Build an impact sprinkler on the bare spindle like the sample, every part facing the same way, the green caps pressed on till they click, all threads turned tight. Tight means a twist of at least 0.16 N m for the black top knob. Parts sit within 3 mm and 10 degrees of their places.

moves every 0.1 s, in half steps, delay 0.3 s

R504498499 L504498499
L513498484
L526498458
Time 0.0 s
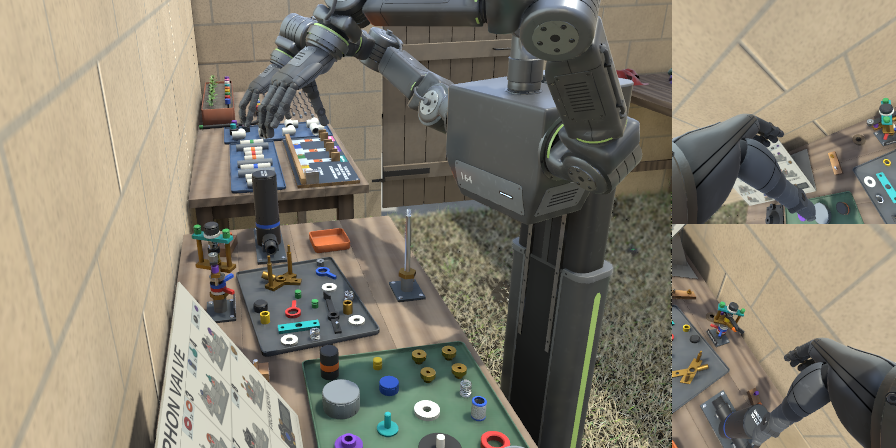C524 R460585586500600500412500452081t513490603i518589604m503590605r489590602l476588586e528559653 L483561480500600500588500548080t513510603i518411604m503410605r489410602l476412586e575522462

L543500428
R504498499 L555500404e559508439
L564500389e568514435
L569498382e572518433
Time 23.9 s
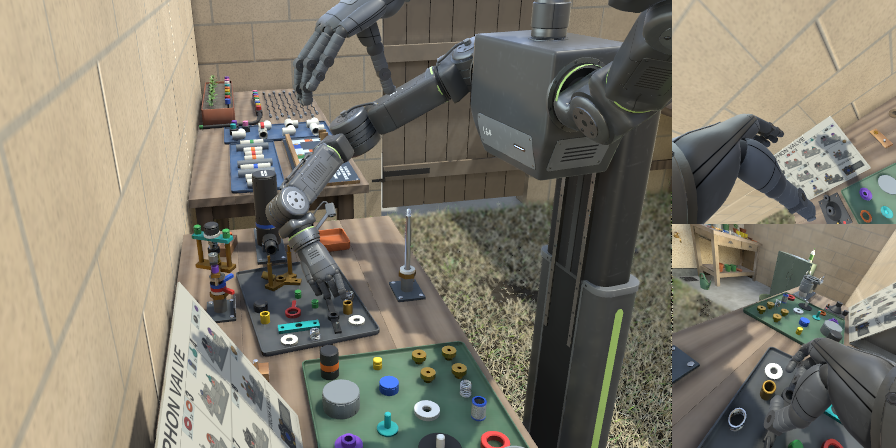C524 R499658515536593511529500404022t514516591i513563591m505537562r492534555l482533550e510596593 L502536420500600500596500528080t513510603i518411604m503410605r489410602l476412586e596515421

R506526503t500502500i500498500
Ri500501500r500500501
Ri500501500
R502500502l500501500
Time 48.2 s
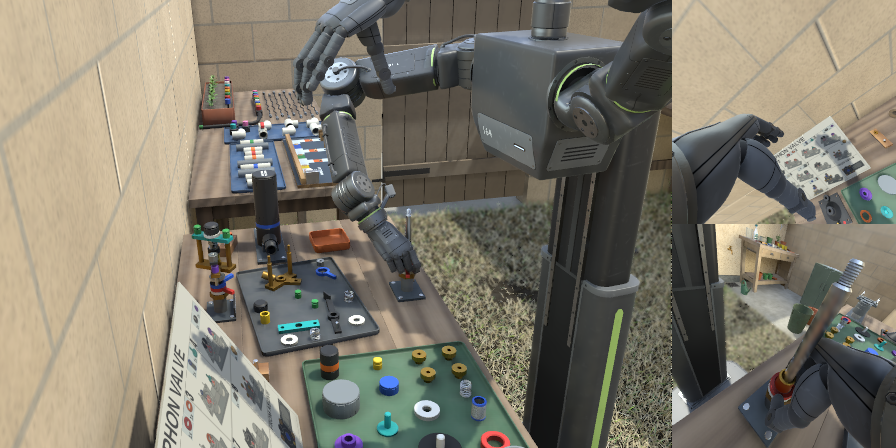C524 R534655536532593520549502413018t514517591i514559592m505537562r492534555l482533550e503571606 L502536420500600500596500528080t513510603i518411604m503410605r489410602l476412586e596516421

Rt501505499i501495499r500500497
R504500503500490500500t501505500i501494499m500500497l501500498
R504500503500468500500r500500498
R504500503500446500500t500505499m500500497r500500498l500500498
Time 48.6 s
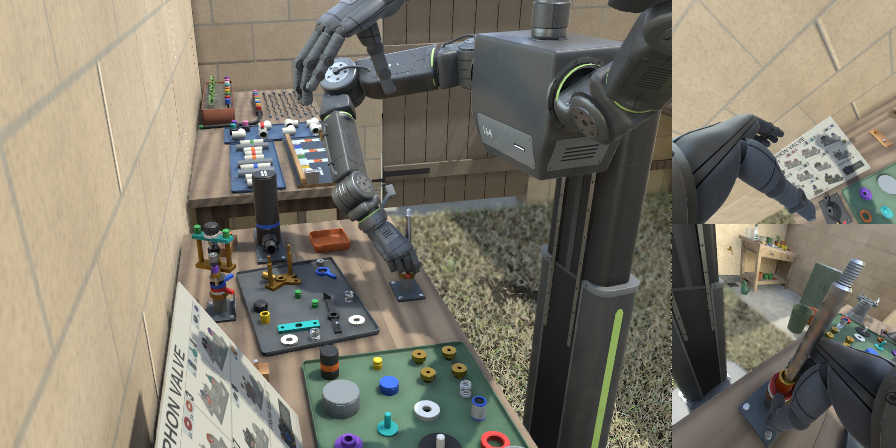C524 R534655536532593520549502413017t514518590i514558591m506537560r492534554l482533548e503571606 L502536420500600500596500528080t513510603i518411604m503410605r489410602l476412586e596516421

R504498501500432500500i501494498r500500498l500500498e490510439
R504498501500426500500m500500497r500500498
R504498501500426500500r499500498l500500498
R504500501500426500500m500500498r499500498e494504426
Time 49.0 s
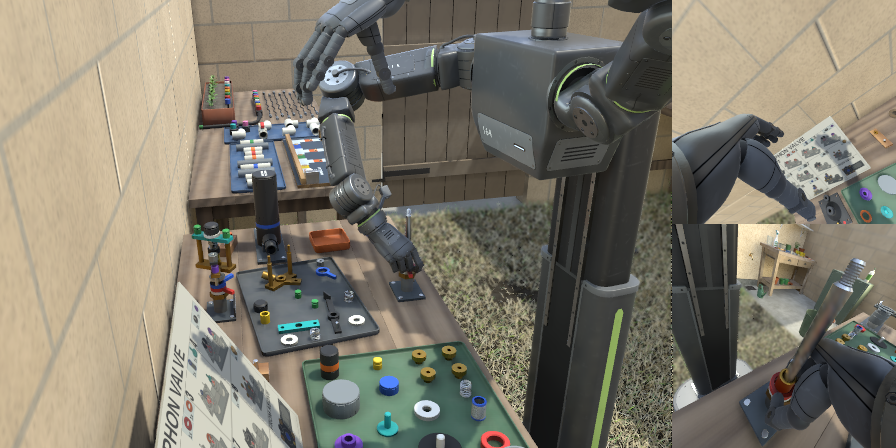C524 R534655537527593525564502424016t514519591i514558592m505537557r492534551l483533546e503572603 L502536420500600500596500528080t513510603i518411604m503410605r489410602l476412586e596516421

R504500503500426500500t500503498i501495498m500501498l500501498
R504500503500426500500t500504498i501494498r500501499l500501499
R504498503500426500500t499502499i500496499e501494421
R504498503500436500500m500499501r500502500
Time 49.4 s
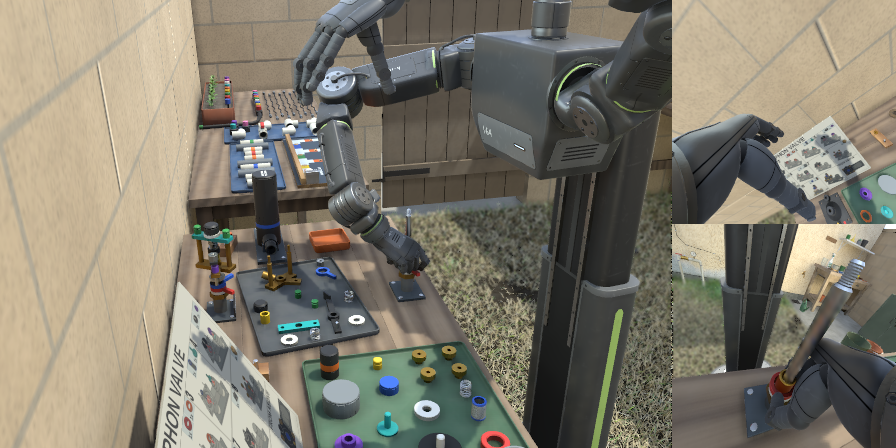C524 R534655537515593534590502456016t514519591i514558592m505537554r491534549l482533544e501573592 L502536420500600500596500528080t513510603i518411604m503410605r489410602l476412586e596515421

R502498502500458502500m500499502l500500501
Ri501495498
hold
hold
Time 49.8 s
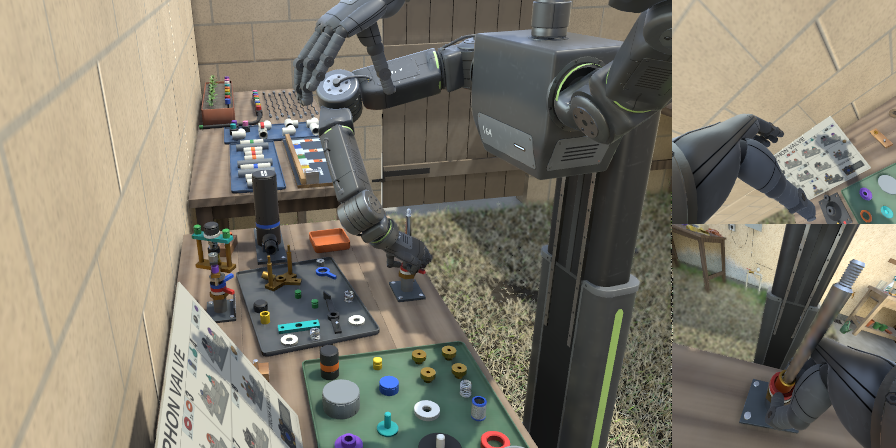C524 R534655537501593538600502494016t514519591i514558592m505537554r492535548l482534544e501573580 L502536420500600500596500528080t513510603i518411604m503410605r489410602l476412586e596515421

hold
Rt500502499i501496499
Rt500501500i500499500
Rt500499500i500501500
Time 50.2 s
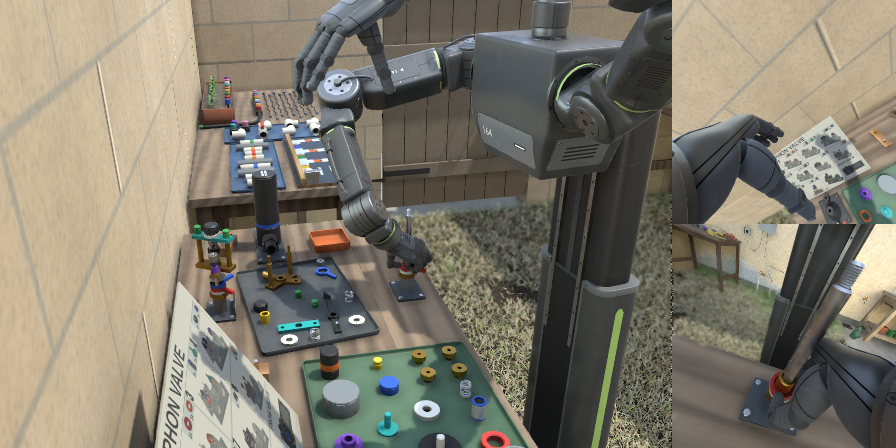C524 R534655537498593537600502499016t514519591i514558592m505537555r491536549l482534544e501573577 L502536420500600500596500528080t513510603i518411604m503410605r489410602l476412586e596515421

hold
Rt500498500i500501500
Rt500497500i500502500
Rt499494500i499506500m500500501r500500501
Ri499506499m500499504r500498503l500500502
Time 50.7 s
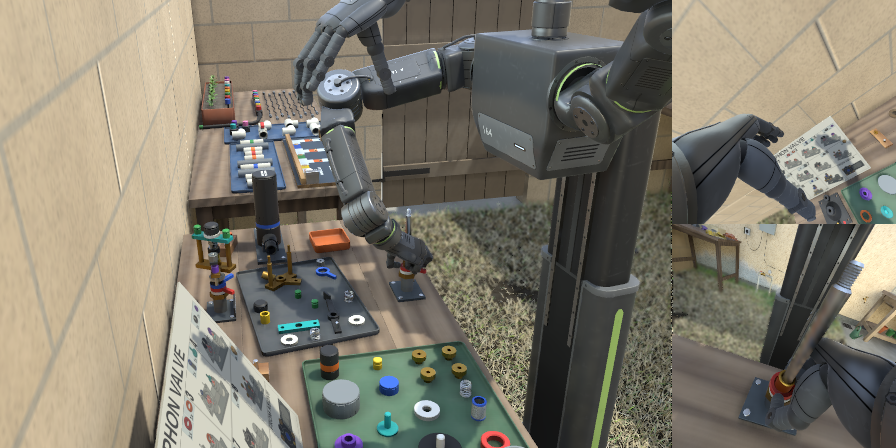C524 R534655537498593537600502499018t514518591i514560592m505537555r491536549l482534544e501573577 L502536420500600500596500528080t513510603i518411604m503410605r489410602l476412586e596515421

Rm500500505r500499502l500500503
Rm500500503
Rt500500499m500500503r500500502l500500502
R501494504498500498500m500500504
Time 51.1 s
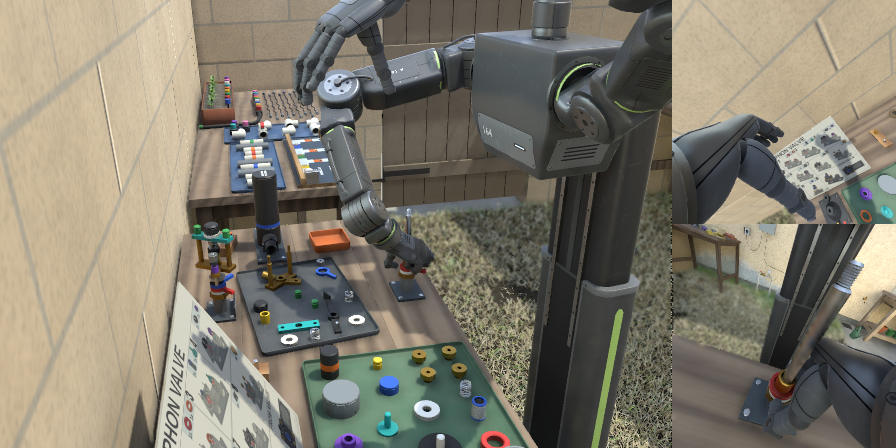C524 R534655537498593537600502499026t513512591i513565592m505536557r492535550l482534545e501573577 L502536420500600500596500528080t513510603i518411604m503410605r489410602l476412586e596515421

R500486502499500496500t500501500l500500501
R495478493m500501505r500500502l500500501
R489474484
R481476468m500500501r500500502l501500501
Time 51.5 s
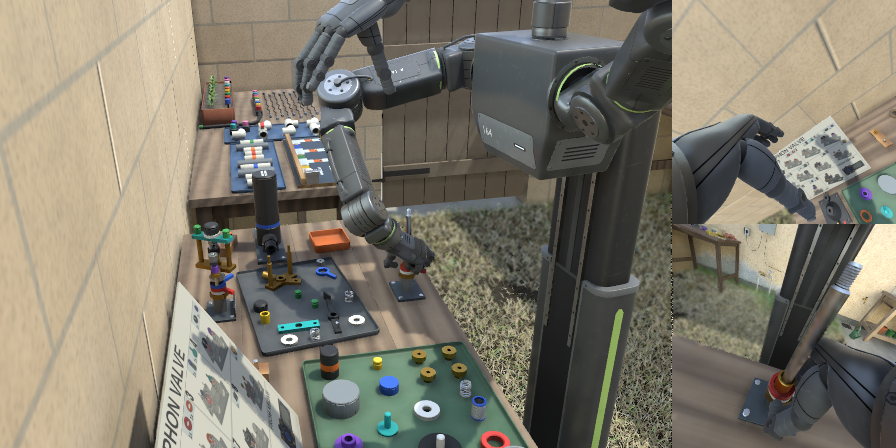C524 R534655537499593537600502499027t513512590i513566591m505536561r492534552l481534548e501573577 L502536420500600500596500528080t513510603i518411604m503410605r489410602l476412586e596515421

R473482459500502498500m500500498
R462478473500522498500e498488498
R451474502500546500500r500499501l500499501e491474541
R442468529500566500500e488468583
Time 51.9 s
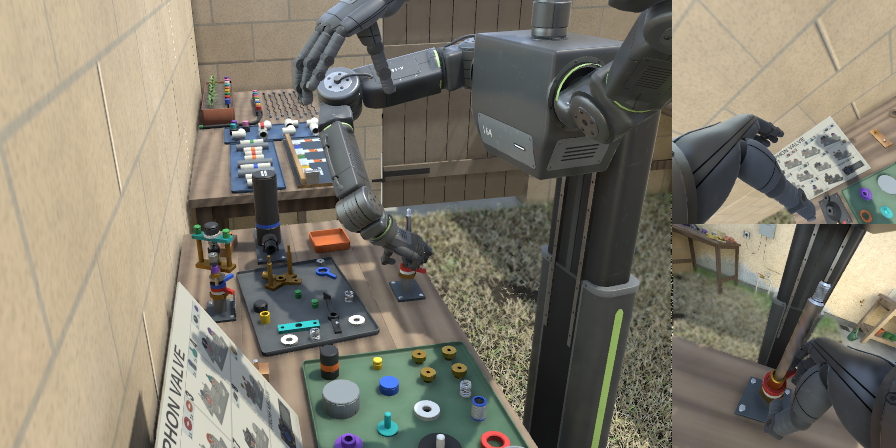C524 R532651533500593537600500499026t513513591i513566591m505537565r492534554l482534549e501571576 L502536420500600500596500528080t513510603i518411604m503410605r489410602l476412586e596515421

R440468542500574500500e492472606
R439470548500576500500e499476611
R437472548500578500500
R437476548500578500500
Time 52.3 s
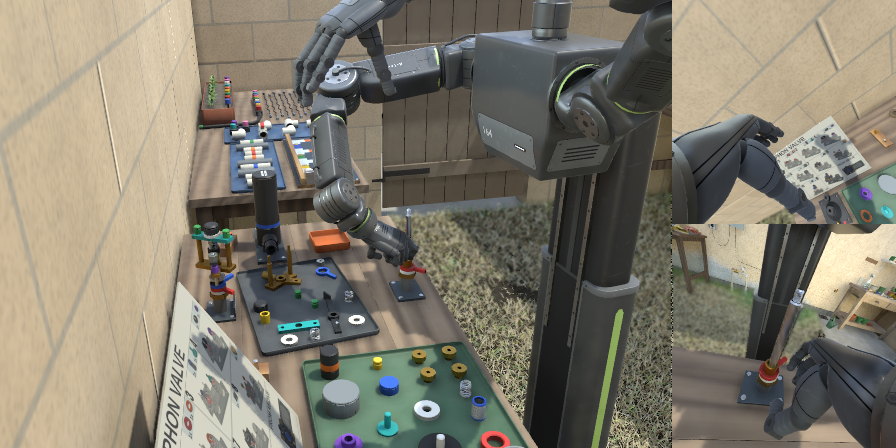C524 R524647533510593536597500475026t513513591i513566591m505537563r492534556l482533550e500568580 L502536420500600500596500528080t513510603i518411604m503410605r489410602l476412586e596516421

R435482548500578500500
R435488550500578500500e525490602
R435496550500578500500e529500592
R435504550500578500500
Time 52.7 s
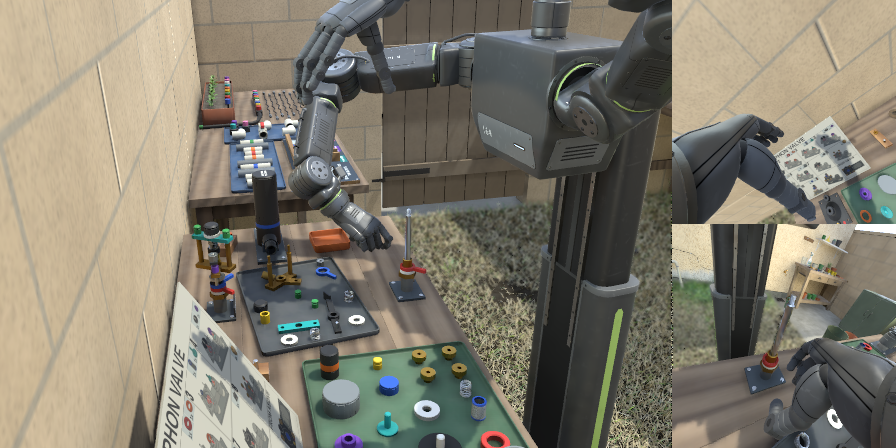C524 R514643540524593529577500436026t513513591i513566591m505537563r492533556l482533550e501565599 L502536420500600500596500528080t513510603i518411604m503410605r489410602l476412586e596515421

R437514550500578500500
R439524548502578500500
R443532547502578500500
R446538545502578502500
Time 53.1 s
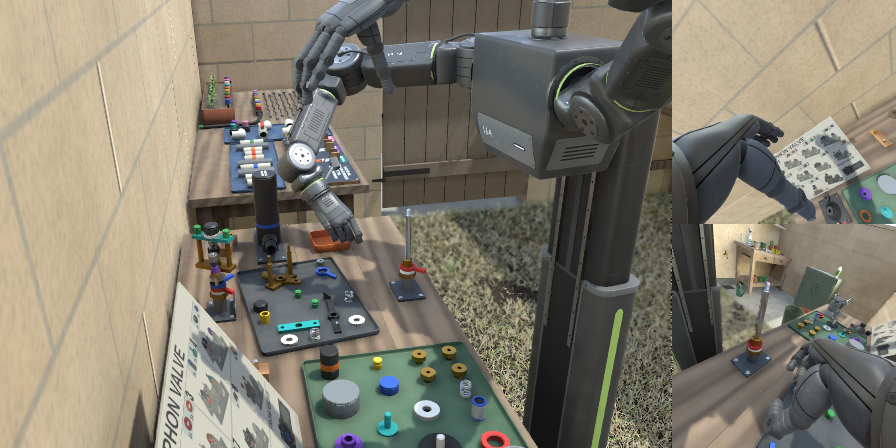C524 R504642547534593515542499409026t513513591i513566591m505537563r492533556l482533550e506564615 L502536420500600500596500528080t513510603i518411604m503410605r489410602l476412586e596515421

R448542544500578502500
R452546541500576502500
R457548539500574500500
R462544534500566500500
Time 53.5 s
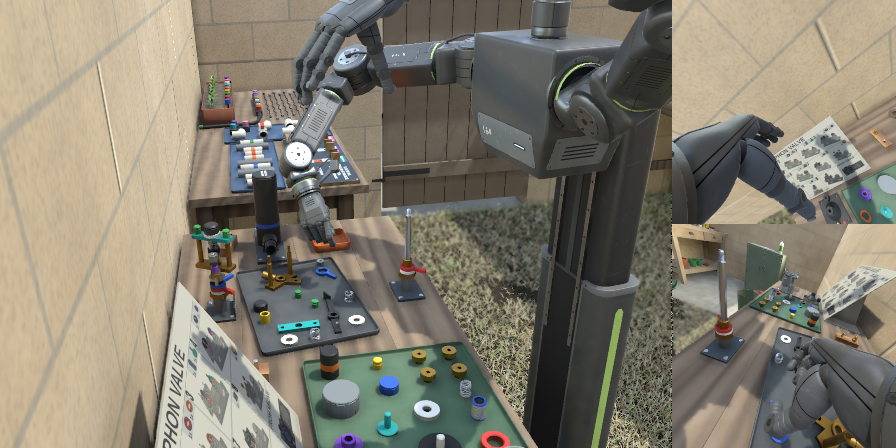C524 R494648554538593500499500400026t513513591i513566591m505537563r492533556l482533550e512567626 L502536420500600500596500528080t513510603i518411604m503410605r489410602l476412586e596515421

R469538527500558502500
R481526519500538502500
hold
R497504504
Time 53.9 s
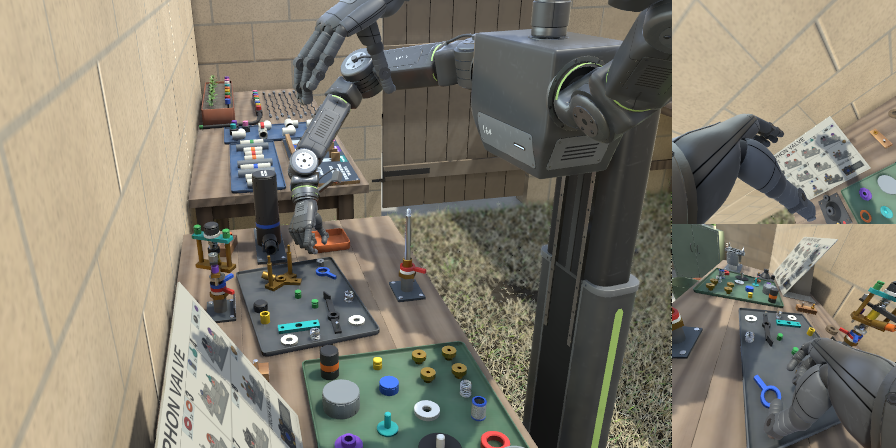C524 R487655560535592485460500408026t513513591i513566591m505537563r492533556l482533550e517570633 L502536420500600500596500528080t513510603i518411604m503410605r489410602l476412586e596515421

hold
hold
hold
hold
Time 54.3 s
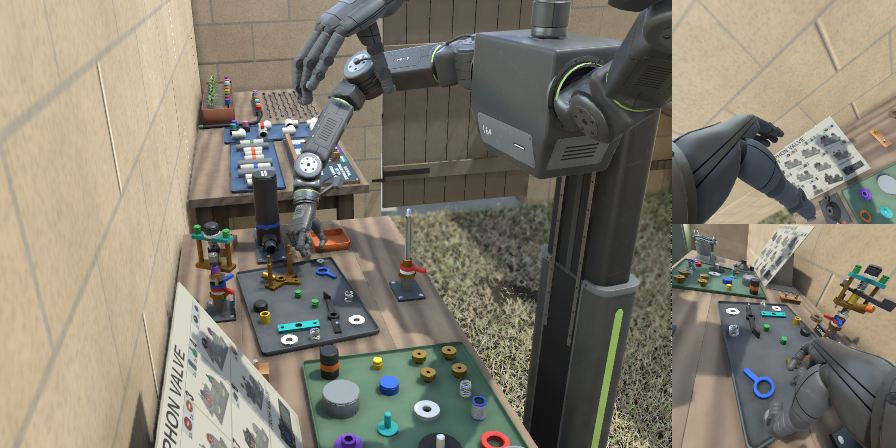C524 R485658562532593480449500414026t513513591i513566591m505537563r492533556l482533550e519571635 L502536420500600500596500528080t513510603i518411604m503410605r489410602l476412586e596515421

hold
R502498498
hold
R502498498500502500500
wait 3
R514512490t500499500i500501500
R522528479
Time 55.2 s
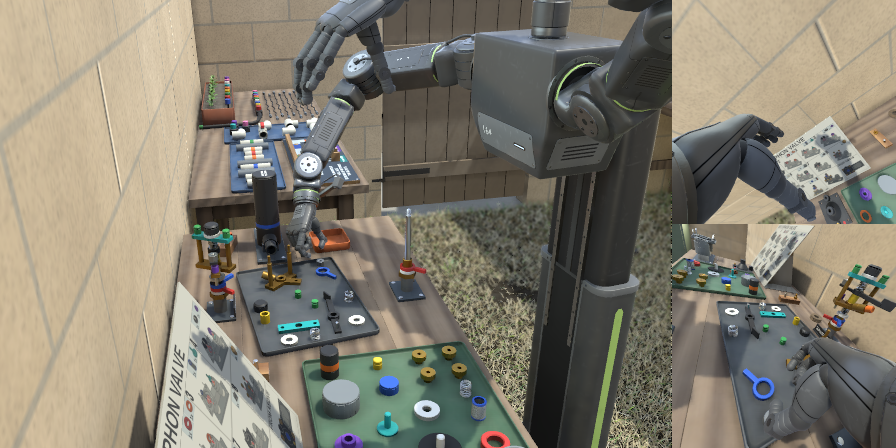C524 R485658561532593480448500415026t513513591i513566591m505537563r492533556l482533550e518571634 L502536420500600500596500528080t513510603i518411604m503410605r489410602l476412586e596515421

R526544476
R524550480
R516548489
R509540493
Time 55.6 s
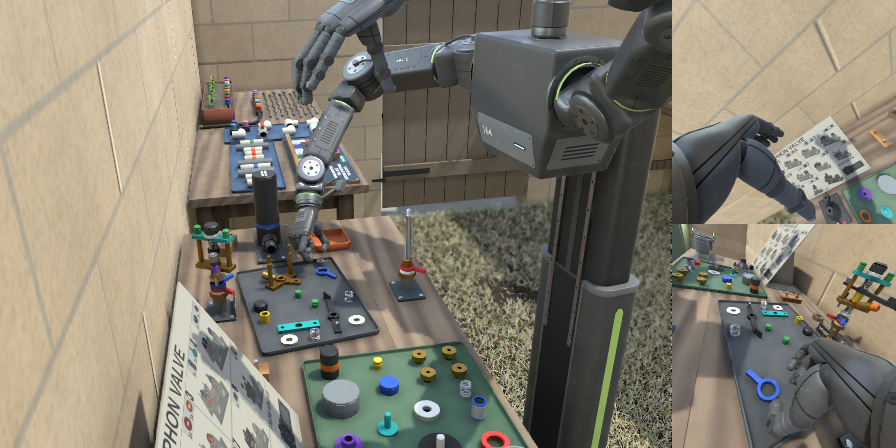C524 R486660559532593480448500415027t513512591i513567591m505537563r492533556l482533550e518572634 L502536420500600500596500528080t513510603i518411604m503410605r489410602l476412586e596515421

R504526499
hold
hold
hold
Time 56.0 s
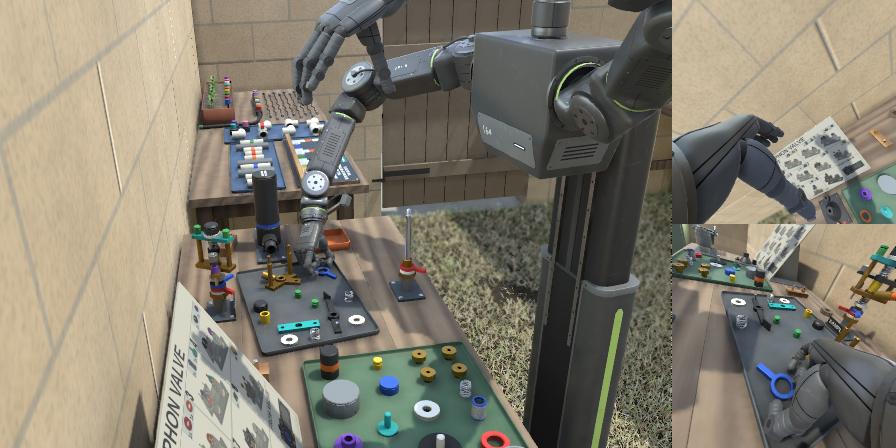C524 R489668557532593480448500415028t513512591i513567591m505537563r492533556l482533550e517577631 L502536420500600500596500528080t513510603i518411604m503410605r489410602l476412586e596515421

hold
Rt500503500i500497500
Rt500505500i500495500
hold
Ri500495500
Rt500502500i501495500
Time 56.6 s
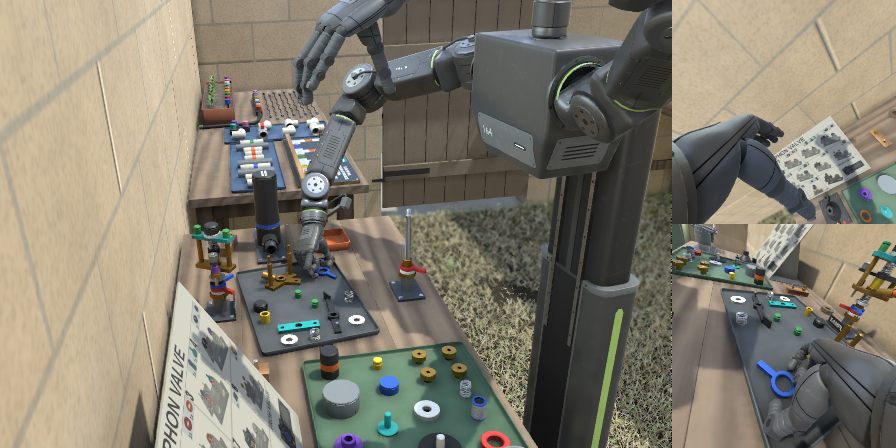C524 R489669557532593480448500415027t513512591i513567591m505537563r492533556l482533550e517579630 L502536420500600500596500528080t513510603i518411604m503410605r489410602l476412586e596515421

hold
Rt499496500i500496500
Rt499500500i500499500
Rt499503500i500497499m500499498r500501498l501500499
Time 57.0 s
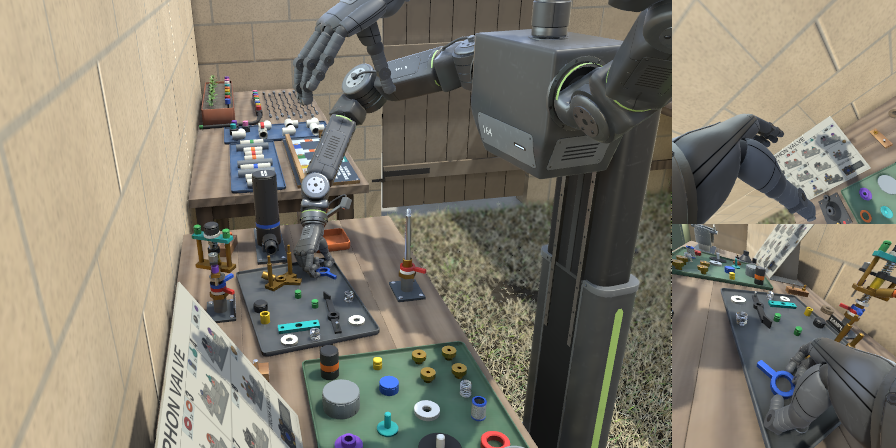C524 R489669557532593480448500415020t514517590i514560591m505537563r492533556l482533550e518579630 L502536420500600500596500528080t513510603i518411604m503410605r489410602l476412586e596515421

Rt500508499i501495498m500500497r500500497l501500498
R502498500
R502492500t501508499i501492498m500500497r500500498l501500498
R502482498500498500500t501505499i501494499m500500497r500500498l501500498
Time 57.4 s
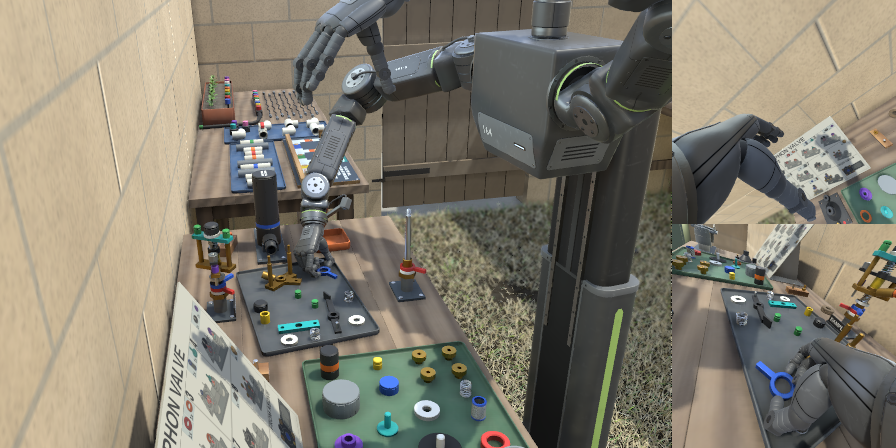C524 R489669557532593480448500415019t514516590i514558591m505537562r492534555l482533550e518579630 L502536420500600500596500528080t513510603i518411604m503410605r489410602l476412586e596515421

R504468499500492500500t500503499i500496499r500500498
R509454497500484500500m500500497r500500498l500500498
R515436494500468500500r500501498
R520418489500452500500l500501499
